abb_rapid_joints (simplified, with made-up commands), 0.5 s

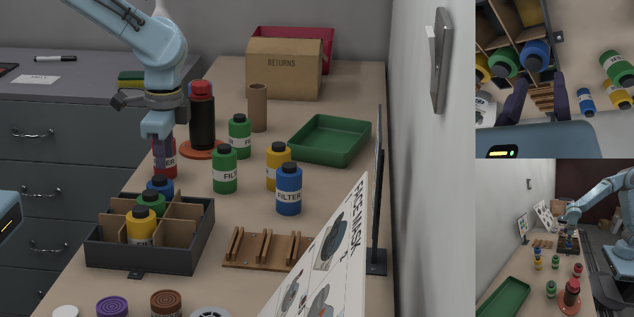R joints -1 26 16 103 -25 60 4, 538 105 137, 1 0 -100, 0 100 0, 39. Torso joints 440. Camera 864 -1003 643, -16 90 -41, 99 17 -1
MoveAbsJ [-0.8,26.4,15.7,102.8,-25.0,60.3,4.4], v10, fine, tool0;
g_MoveTo 39.4;
Set_torso [440.4];

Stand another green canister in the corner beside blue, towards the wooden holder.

MoveAbsJ [-11.8,35.8,14.9,85.1,-29.5,70.6,9.6], v300, fine, tool0;
